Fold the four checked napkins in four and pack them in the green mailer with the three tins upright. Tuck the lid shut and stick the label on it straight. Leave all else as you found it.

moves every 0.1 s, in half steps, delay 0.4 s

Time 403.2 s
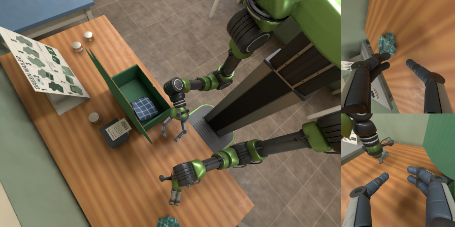C570 R522685285469538413406500534039t500471646i512528646m488528647e598693372 L527708217490571430510571570034t500526646i512475647m488475647e609685266

L473526457506464508500
L471526454507460510500
L471528452509458509500
L470528450509458509500
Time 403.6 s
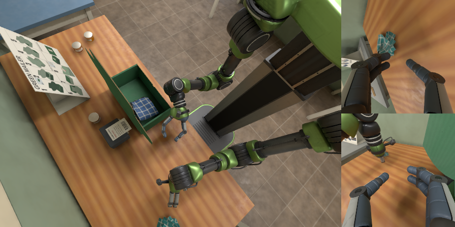C570 R522685285469538413406500534039t500471646i512528646m488528647e598693372 L525710213497572431500569572034t500526646i512475647m488475647e605682264

L470528450509458509500
L471526452507460510500
L472524456506462508500
L475522461506466508500
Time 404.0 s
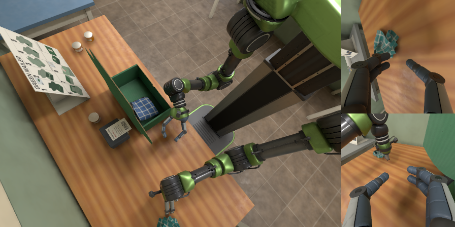C570 R522686285469538413406500534039t500471646i512528646m488528647e598693372 L520715205510575435480566573034t500526646i512475647m488475647e598677258

L480518467505472506500
L485514474505478506500
L492508484
hold
